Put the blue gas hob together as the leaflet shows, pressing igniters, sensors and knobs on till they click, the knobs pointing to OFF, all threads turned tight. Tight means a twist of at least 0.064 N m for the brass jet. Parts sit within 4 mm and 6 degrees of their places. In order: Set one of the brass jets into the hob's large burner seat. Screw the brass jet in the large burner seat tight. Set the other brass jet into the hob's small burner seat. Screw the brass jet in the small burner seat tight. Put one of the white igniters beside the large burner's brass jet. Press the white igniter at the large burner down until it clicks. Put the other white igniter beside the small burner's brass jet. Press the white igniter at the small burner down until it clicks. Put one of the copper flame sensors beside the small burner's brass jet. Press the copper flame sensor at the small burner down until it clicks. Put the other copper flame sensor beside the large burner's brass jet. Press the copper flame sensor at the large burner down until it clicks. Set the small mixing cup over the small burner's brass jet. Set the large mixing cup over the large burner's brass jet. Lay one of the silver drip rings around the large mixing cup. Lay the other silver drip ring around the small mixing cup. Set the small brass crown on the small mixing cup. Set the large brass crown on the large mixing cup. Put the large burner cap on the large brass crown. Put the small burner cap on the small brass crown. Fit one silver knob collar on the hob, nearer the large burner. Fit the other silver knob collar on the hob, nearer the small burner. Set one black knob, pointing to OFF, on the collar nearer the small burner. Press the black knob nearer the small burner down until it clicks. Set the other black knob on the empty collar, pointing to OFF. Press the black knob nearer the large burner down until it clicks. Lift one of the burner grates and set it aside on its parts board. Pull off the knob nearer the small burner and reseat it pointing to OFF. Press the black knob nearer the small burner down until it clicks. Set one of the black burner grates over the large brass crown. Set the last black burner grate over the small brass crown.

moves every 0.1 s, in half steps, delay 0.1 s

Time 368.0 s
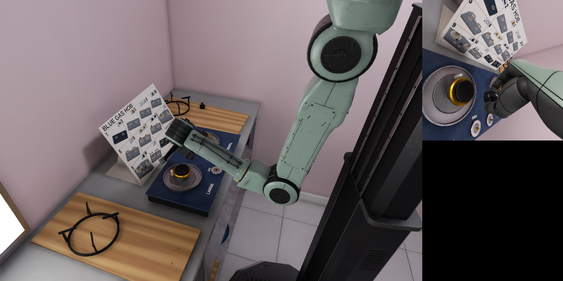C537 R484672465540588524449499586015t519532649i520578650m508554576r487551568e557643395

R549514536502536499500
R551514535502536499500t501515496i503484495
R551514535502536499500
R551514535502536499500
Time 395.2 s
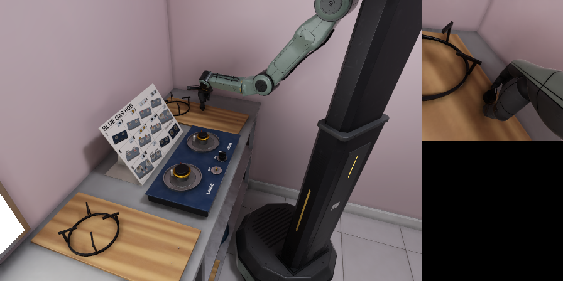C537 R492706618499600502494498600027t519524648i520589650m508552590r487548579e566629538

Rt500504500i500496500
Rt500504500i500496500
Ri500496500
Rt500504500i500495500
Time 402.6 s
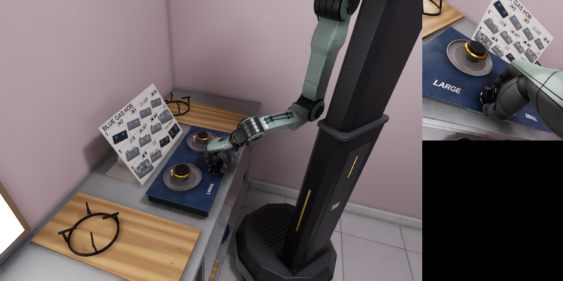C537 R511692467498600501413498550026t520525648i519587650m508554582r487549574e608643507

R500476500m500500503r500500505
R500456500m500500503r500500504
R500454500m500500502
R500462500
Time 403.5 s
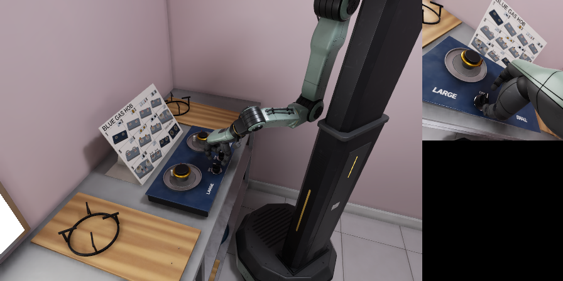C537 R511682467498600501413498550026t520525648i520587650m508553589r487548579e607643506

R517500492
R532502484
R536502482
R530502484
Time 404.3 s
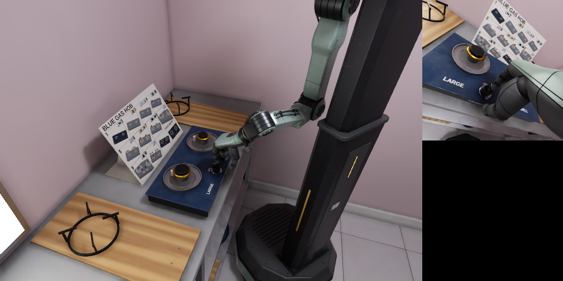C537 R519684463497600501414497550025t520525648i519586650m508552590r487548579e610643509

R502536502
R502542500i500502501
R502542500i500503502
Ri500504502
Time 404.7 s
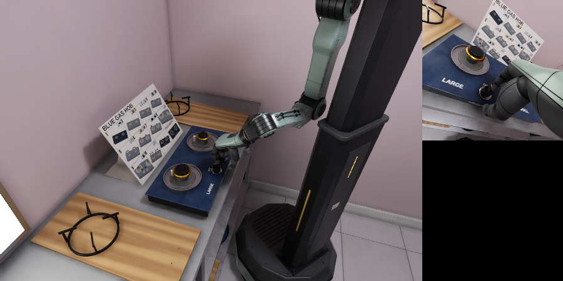C537 R518685463494600501414494551024t520525648i520584648m508552590r487548579e610643510

Ri500505502
Ri499506502
R502538498i499506503
R502516498i499507503
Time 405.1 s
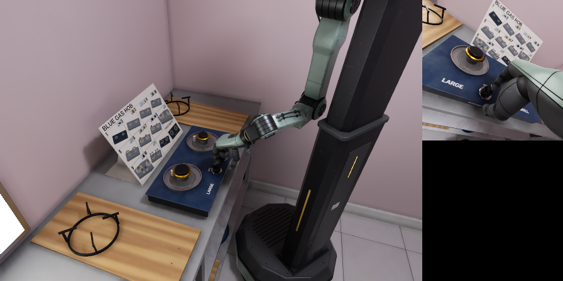C537 R518685463493600502414493551024t520525648i520584649m508552590r487548579e611643510

R500492504t500497501i499510503
R496478533497506490500t500494500i500513501
R493470563497514494500t500491500i500511499
R496480587498520496500t500490500
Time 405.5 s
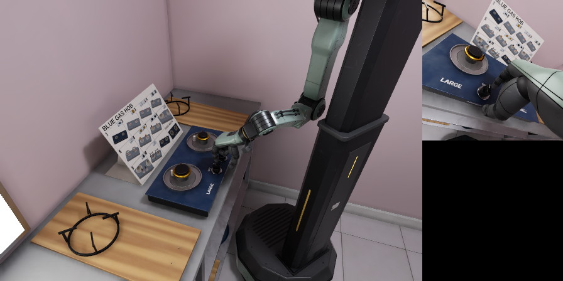C537 R518682466497600501415497552032t520522649i519594652m508552590r487548579e611644510

R497494599498524498500t500492500
R492502604500524498500i500500499
R488502604502524500500
R486502602502524500500
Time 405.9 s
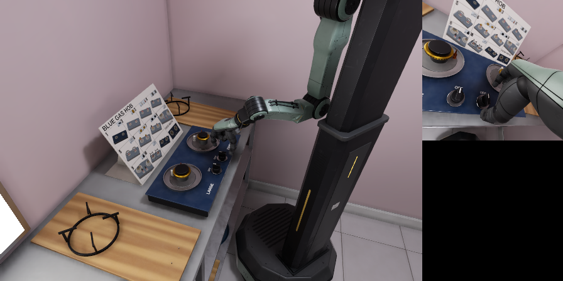C537 R517680490500600499426500567045t520512649i519600650m508552590r487549579e617643511

R484502603502524500500
R480502603502524500500
R476502602502522500500
R469504600502522502500
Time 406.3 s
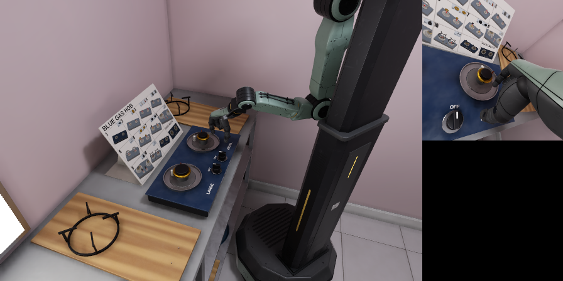C537 R514680510501600499438501578045t520512649i519600650m508552590r487549579e617643509

R465502601504522502500
R465502599504520502500
R461502597504518502500
R457502596502514500500
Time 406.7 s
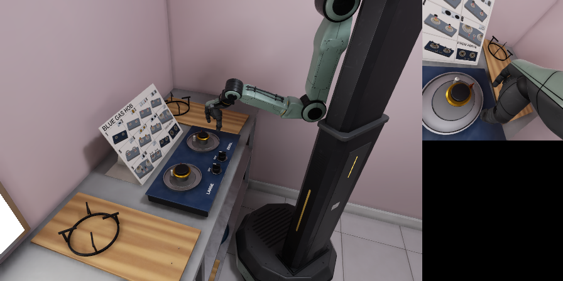C537 R506681535500600499452501588045t520512649i519600650m508552590r487549580e606643507

R453502594502510500500
R448502593504510502500
R444500591504508502500
R442500589502508502500
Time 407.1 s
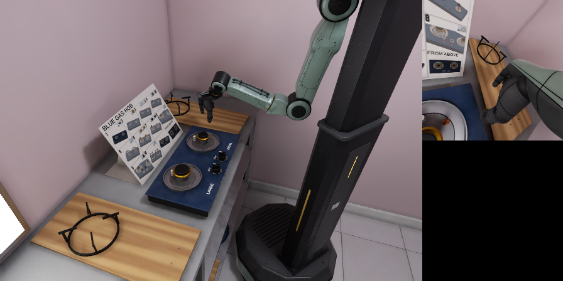C537 R497682553501600499459501591045t520512649i519600650m508552590r487549580e595643509

R440500586502508502500
R435500584
R431500583
R429502579
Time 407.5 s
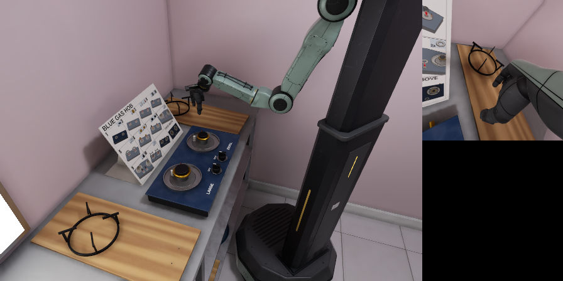C537 R484682573500600499464501593045t520512649i519600650m508552590r487549580e578639517

R428500577
R428500573
R431500568502498502500
R446498553
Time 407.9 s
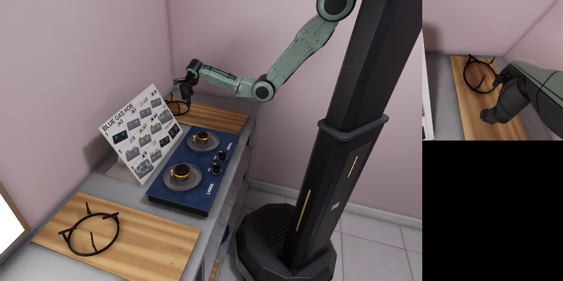C537 R468683590501600499464501593045t520512649i519600650m508552590r487549580e561630528

R462498537
R480498516
hold
hold
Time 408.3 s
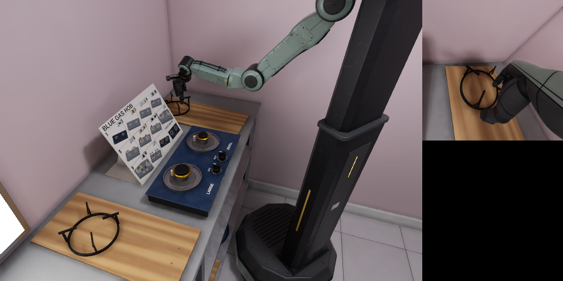C537 R460683599500600500463501593045t520512649i519600650m508552590r487549580e552623534

hold
R494516501
R492532503500498500500
R492536503
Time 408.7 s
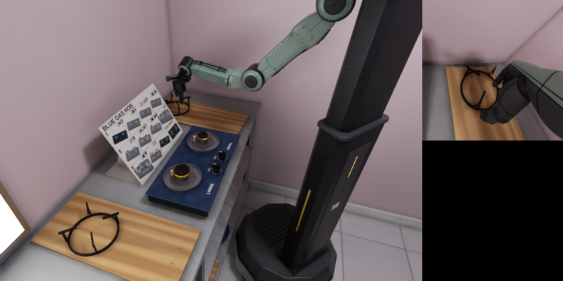C537 R459685599500600500463500593045t520512649i519600650m508552590r487549580e551622535

R492534501
R494528499
R496522498
R498512498
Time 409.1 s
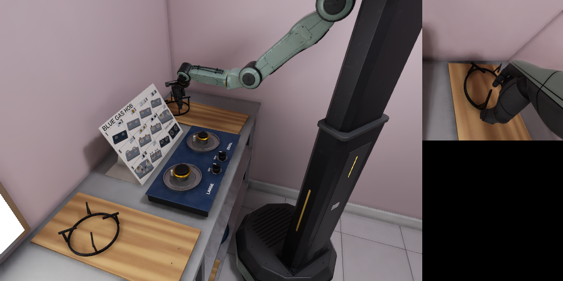C537 R458692599500600500462500593045t520512649i519600650m508552590r487549580e549620535

hold
R500500500
Rt500504500i500496500
Rt500506500i500495500
Ri500495500
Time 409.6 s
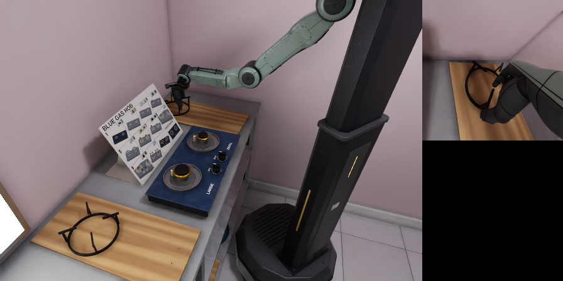C537 R457693599500600500462500593041t520515649i519597650m508552590r487549580e549620536

Rt500505500i500495500
Rt500504500i500495500
Rt500504500i500495500
Rt500498500i500495500
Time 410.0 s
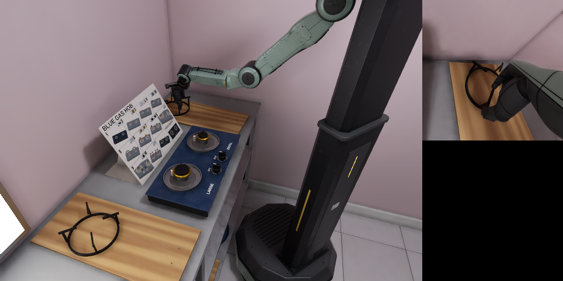C537 R457693599500600500462500593034t519518649i519590650m508552590r487549580e549620536

Rt500499500i501500500
Rt501512499i502489499m500500498r500500499
Rt501526495i503477495m500499496r500500496
Rt502534492i504468491
Rm500500496r500500496
Rt503533492i505467491m500500496r500500497
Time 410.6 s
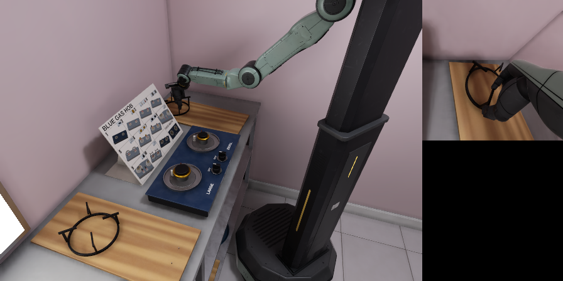C537 R457693599500600500462500593030t519521649i519589650m508552586r487549575e549620536

Rm500500496r500500497
Rm500500496r500500497
Rm500500496r500501497
hold
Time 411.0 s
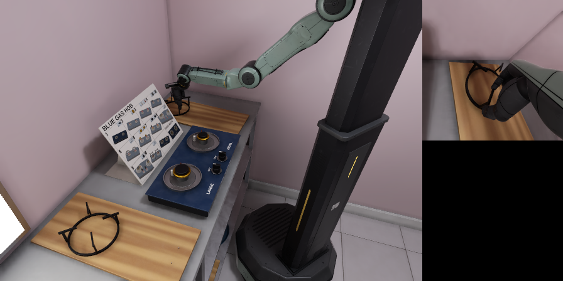C537 R457693599500600500462500593030t519521649i519588650m508552580r487549572e549620536

R500486500m500500497r500501497
R500460500
R500430500t503534491m500501498r500501498
R500402500
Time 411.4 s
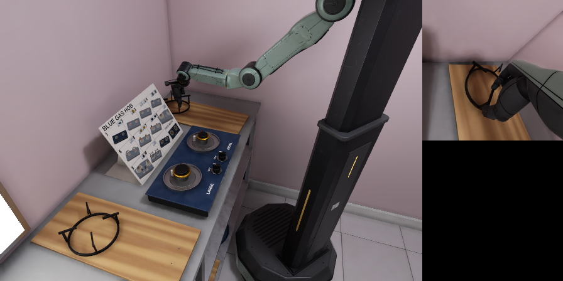C537 R457688599500600500462500593030t519521649i519589650m508552578r487550569e550621535

R507394495500498500500m500502498r500502499
R519398488500496500500
R535422476502486500500
R550452464502474500500
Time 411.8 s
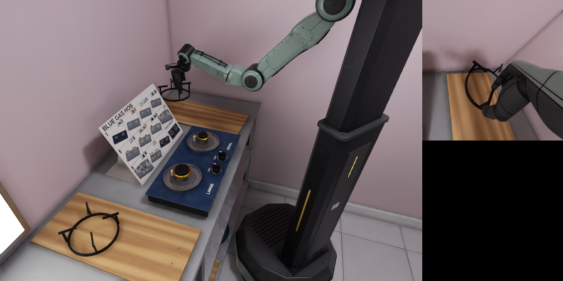C537 R461664596500600500458500591031t519522648i519589650m508554576r487552568e554625533

R563478454500468500500
R570490447500464500500
R572498443500462500500
R566500442500462500500
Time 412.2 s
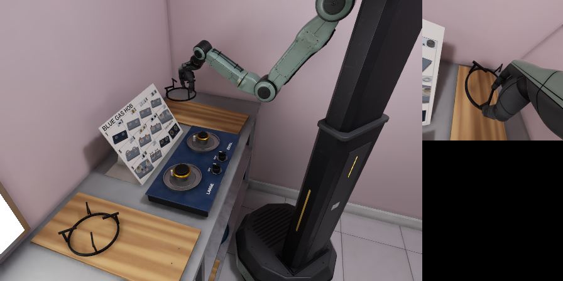C537 R474662587499600500438499578031t519522648i519589650m508554576r487552568e566632528

R562500440500464498500
R558498441500464498500
R553498439498462500500
R549500438498462500500
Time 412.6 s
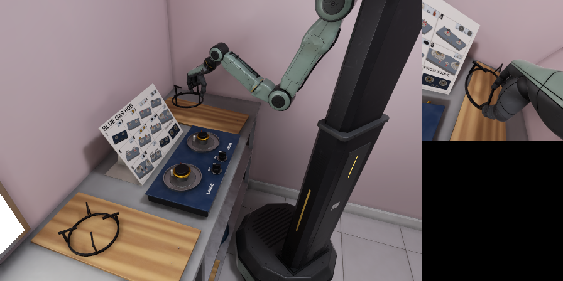C537 R489662572500600500416500555031t519522648i519589650m508554576r487552568e585640520

R543500439500464500500
R539498441500464500500t502532492i505466490
R535498440498462500500
R533500440498462500500
